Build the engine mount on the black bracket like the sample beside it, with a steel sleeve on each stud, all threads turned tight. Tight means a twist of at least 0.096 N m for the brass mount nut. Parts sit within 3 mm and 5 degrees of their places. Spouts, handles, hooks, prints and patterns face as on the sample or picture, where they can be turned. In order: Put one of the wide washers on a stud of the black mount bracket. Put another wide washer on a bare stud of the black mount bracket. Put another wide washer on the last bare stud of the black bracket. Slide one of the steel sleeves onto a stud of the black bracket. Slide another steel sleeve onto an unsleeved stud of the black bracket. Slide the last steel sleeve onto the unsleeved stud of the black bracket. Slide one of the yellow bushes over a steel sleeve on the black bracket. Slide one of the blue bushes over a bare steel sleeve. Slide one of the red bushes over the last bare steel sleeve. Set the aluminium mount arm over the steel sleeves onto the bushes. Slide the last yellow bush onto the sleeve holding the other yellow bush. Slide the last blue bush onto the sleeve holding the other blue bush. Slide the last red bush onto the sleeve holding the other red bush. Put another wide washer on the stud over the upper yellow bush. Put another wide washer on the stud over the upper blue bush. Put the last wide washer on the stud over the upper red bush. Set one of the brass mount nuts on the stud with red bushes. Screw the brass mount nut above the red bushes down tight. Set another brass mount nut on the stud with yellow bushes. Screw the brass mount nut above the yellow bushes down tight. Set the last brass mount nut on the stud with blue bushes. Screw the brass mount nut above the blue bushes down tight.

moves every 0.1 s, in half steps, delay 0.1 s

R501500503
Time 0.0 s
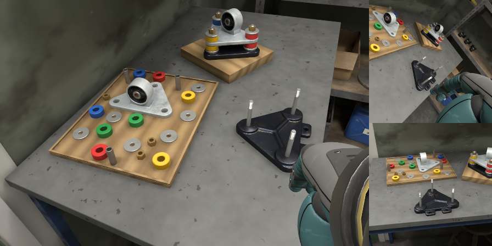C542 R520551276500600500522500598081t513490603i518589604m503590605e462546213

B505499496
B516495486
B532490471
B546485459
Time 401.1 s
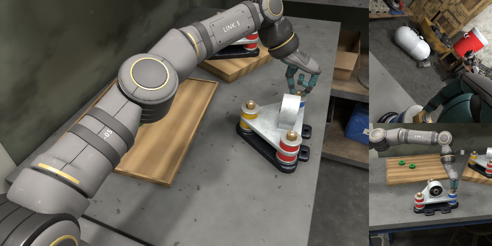C542 R562603391500600500593500463005t512527604i514552605m506538553e481563342

hold
R498498499
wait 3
Rt506522491i503479491
Rt501505499i500495499
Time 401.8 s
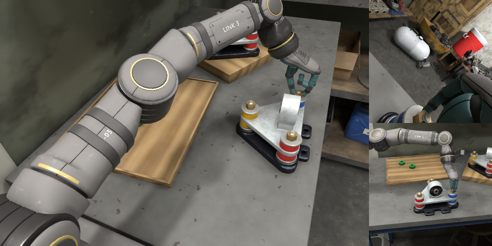C542 R562603391501600500593500463005t512527604i514552605m506538553e481563342

Rt500499500i500501500
Rt500498500i501501500
Rt500498500i500501500
Rt500498500i500501500
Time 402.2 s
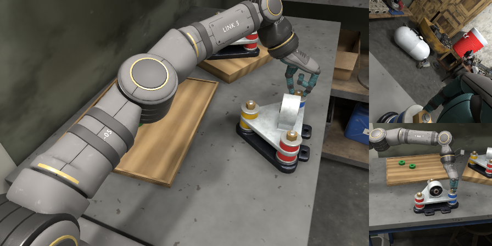C542 R562603391500600500593500463008t512525605i514554606m506538553e481563342

Rt500493500i500506500m500499502
Rt501494500i500507499m500500505
Ri499505499
Rt500499500i499501500m499500505
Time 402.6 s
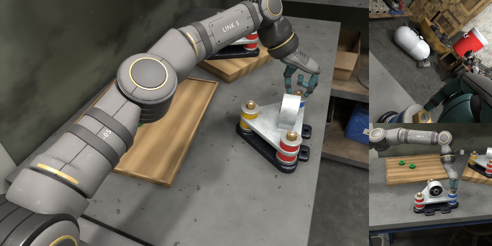C542 R561603391500600500593500463017t512520605i514560605m506537556e481563342

Ri499499500m499500504
Rt500501500i500498500m500499504
Rm500500502
R500498500m500500502
hold
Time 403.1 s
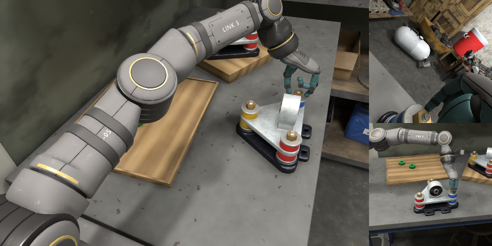C542 R561603391500600500593500463016t512520605i513559605m505537562e481563342

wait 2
R506500499500478500500t500501500
R507502497502456501500
R504502498500440500500
R499500497500436500500
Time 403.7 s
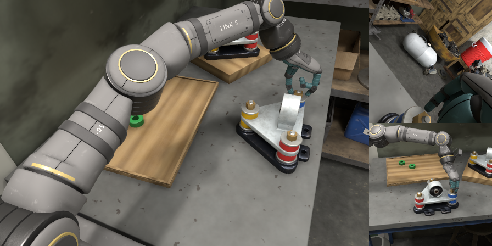C542 R562603391500600501597501478015t513520605i513559605m505537562e477559343

R500500500498436499500
R500500500500436500500
R500500500500436500500
R501498498500436500500
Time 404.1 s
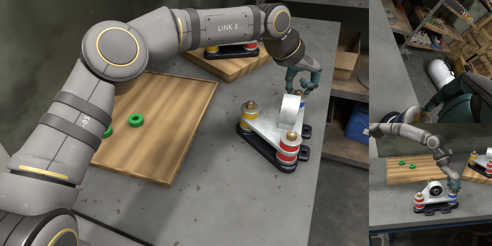C542 R562604391500600500599500516015t513521605i513559605m505537562e471549342

R501498498500434500500
R501498498500434500500t500499500
R501498498500434500500
R500498500500438500500
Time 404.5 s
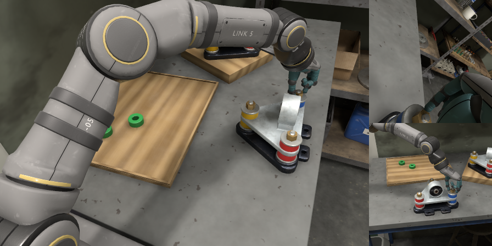C542 R562604391500600500585500553015t513520605i513559605m505537562e475541335

R501498498500458500500
R502498501500478500500
R500498500
hold
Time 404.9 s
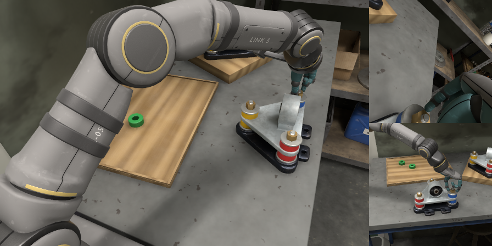C542 R562603391500600500570500572016t512520605i513559605m505537562e481538330

R501500498
Rt500503500i500498500
Rt500505500i500496500
Rt500505500i500496500
Rt500505500i500495500
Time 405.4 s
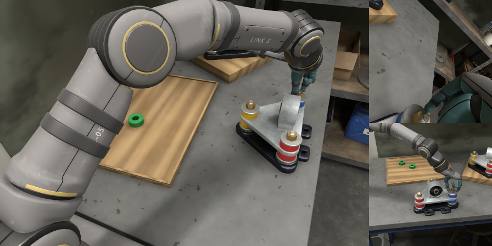C542 R562604391500600500570500572013t513522605i513558605m505537562e482539329

Rt500504500i500495500
Rt500499500i500495500
Ri500495500
Rt501508498i501494498
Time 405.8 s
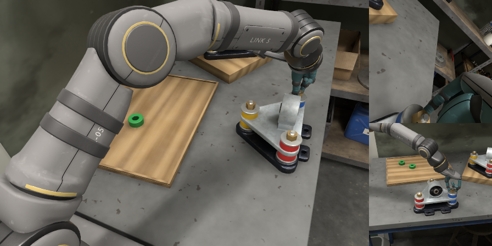C542 R562603391500600500570500572009t512523605i513553606m505537562e482539330

Rt502522493i503482493m500500498
Rt504532486i506473485m500500497
Rt504533484i506471483
Ri506470483m500500497
R500498500500502500500i506471484m500500497
R500498500500516500500
R500500500500530500500t504532484m500500497
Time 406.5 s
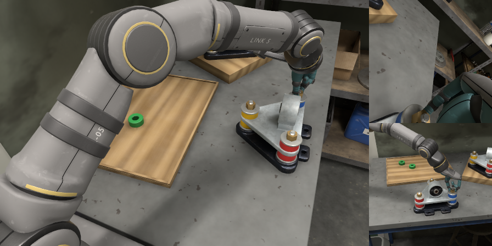C542 R562604391500600500570500571005t513526604i513551605m505537558e482539330

R500500500500542500500
R500500500500546500500
R501500498500546500500m500500498e464524538
R501500498500546500500
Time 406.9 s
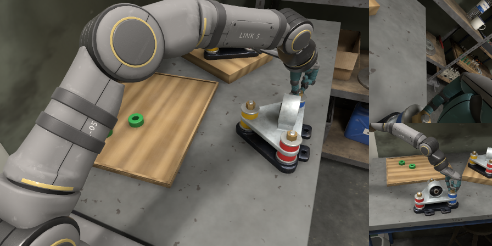C542 R562604391499600500583501555005t510527604i514551605m505537556e477540334

R501498498500546500500
R501498498500546500500t511532484m500501498
R502498497500546500500
R501498498500546500500
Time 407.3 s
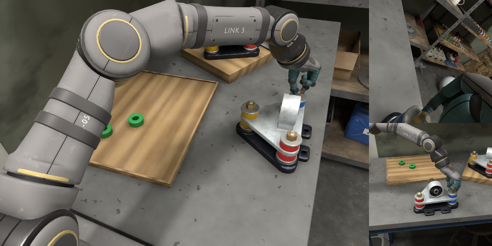C542 R562604391499600500595501530004t506527604i514551605m505537554e472545340

R501498498500536500500t514532485i505472485
R499498497498526499500
R499498497500518500500t515532484
R499500497500516500500
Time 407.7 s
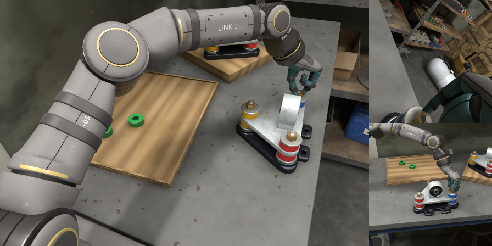C542 R562604391500600500600500508005t506527604i514550605m505538553e471550343

R499500497500516500500
R499498497500516500500t516533483
R499498497500516500500
R501498498500516500500
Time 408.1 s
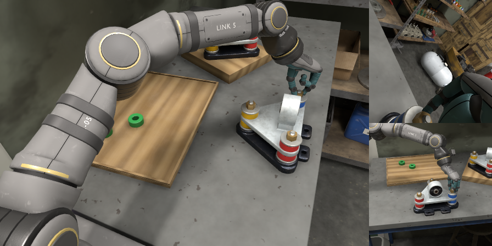C542 R562604391500600500600500499005t507527604i514551605m505538553e471552344

R501498498500516500500
R501498498500516500500
R501498498500516500500t516533483
R501498498500516500500
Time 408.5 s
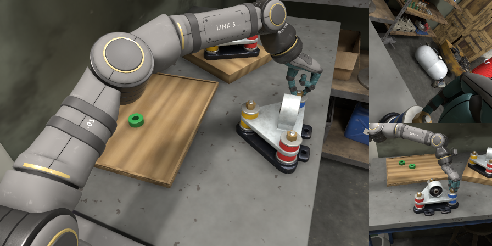C542 R562604391500600500599500489005t507527604i514551605m505538553e473555344

R501498498500516500500t517533483i505473486
R501498498500516500500
R500500500500496500500t518534482
hold
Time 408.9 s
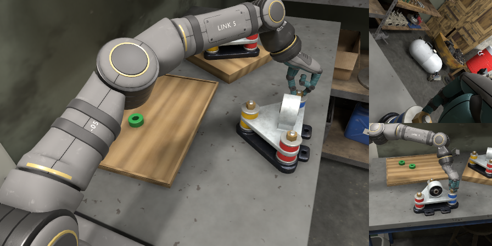C542 R562604391500600500598500480005t508527604i514551605m505538553e475557344

R500498500
hold
hold
Rt511520493i502484494
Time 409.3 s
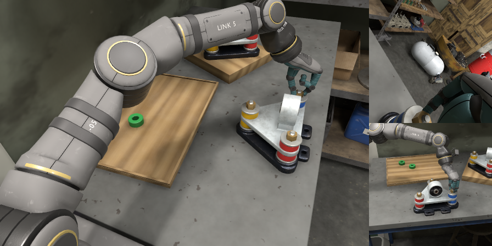C542 R562603391500600500599500485007t508526604i514551605m505538553e474556344

Rt501502500i500498500
Rt500499500i500501500
Rt501499500i500501500
Rt502498500i500502500
Rt502498500i500502500
Rt503493500i500507500m500499503
Rt504494500i499507500m500500505
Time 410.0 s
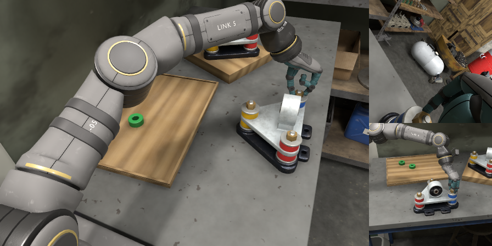C542 R562603391500600500599500484011t508523604i514554606m505538553e474556344

Rt503496500i499505500m500500505
Rt502500500i499501500m500500505
Rm500499504
Rt501501500m500500502
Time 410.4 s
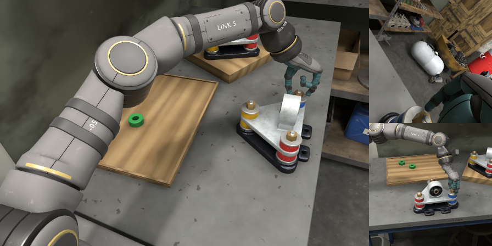C542 R562603391500600500599500484018t512518604i513560606m505538558e474556344

R500498500m500500502
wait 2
R498492499500498500500t500495500i500505500m500500501
R495484497500496500500t500490500i500510500
R486470495500492500500t500489500i500510500
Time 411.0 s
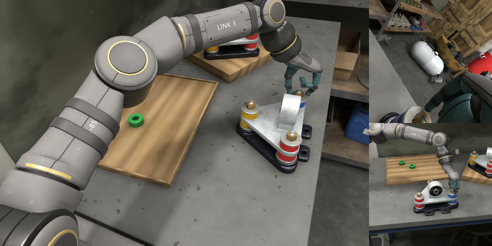C542 R562603391500600500599500485018t512519604i513560606m505537561e474556344

R477460491500486500500m500499501
R462456489500480500500t500496500
R450458485500472500500
R437458482500466500500i500501500
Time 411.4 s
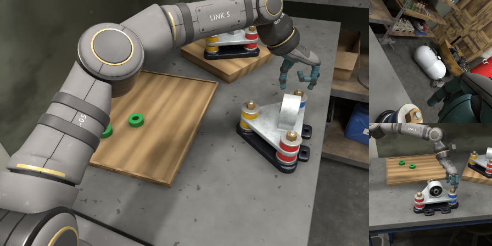C542 R559597390500600501600500492032t512508604i513570606m505537562e468549343

R430458479500460500500
R425456475500458500500
R425456475499458502500
R429458476497462501500
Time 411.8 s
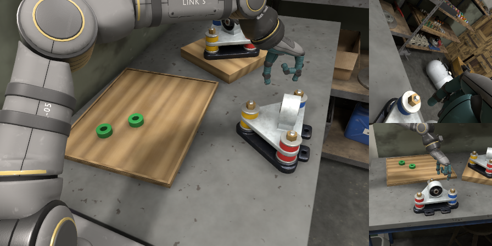C542 R547590386500600501599499514033t512508604i513570606m505536563e456535337

R439464480497464501500
R448474484499470502500
R460482487499476502500
R472490491499484502500
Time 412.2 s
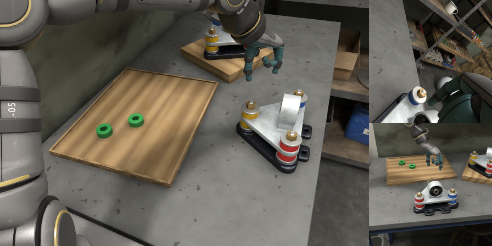C542 R535583383500600500593500536033t512508605i513571606m505536563e449523326

R482496495500490500500
R491498496
R496500499500498500500
hold
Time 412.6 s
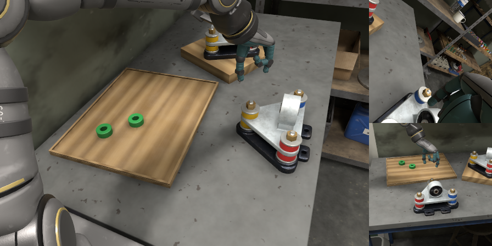C542 R531582381500600500590500543033t512508605i513571606m505536563e447520321

R502500501
hold
hold
hold
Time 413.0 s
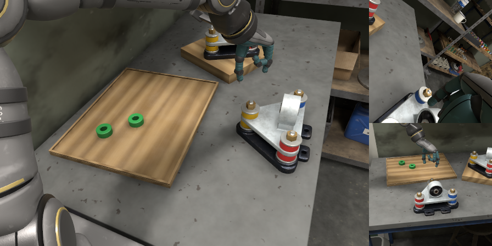C542 R531582381500600500590500544033t512508605i513571606m505536563e447520321

hold
hold
hold
hold
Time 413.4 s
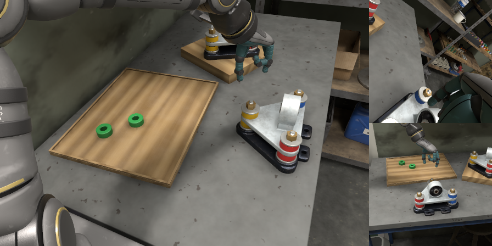C542 R531582381500600500590500544033t512508605i513571606m505536563e447520321

hold
hold
hold
hold
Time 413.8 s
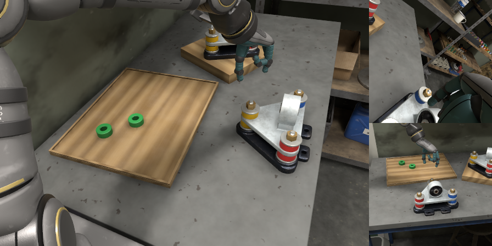C542 R531582381500600500590500544033t512508605i513571606m505536563e447520321

done
